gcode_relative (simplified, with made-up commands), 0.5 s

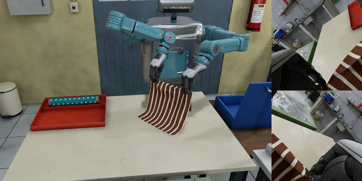R 464 -166 188, 9 -8 -99, 73 -68 12, 0, tips 14 40 124, 21 49 125, 5 50 125. L 603 -43 188, 8 -9 -99, -58 81 -12, 0, tips 14 -39 125, 21 -52 126, 2 -49 125. Base. Camera 1532 -347 685, -89 6 -46, 8 100 -2

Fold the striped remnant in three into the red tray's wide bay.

T1 G91 G1 X-2.2 Y2.1 Z88.7 A-3.8 B-4.1 C16.1 S0.0
T2 G91 G1 X-45.9 Y37.6 Z88.4 A-4.4 B-3.1 C18.4 S0.0
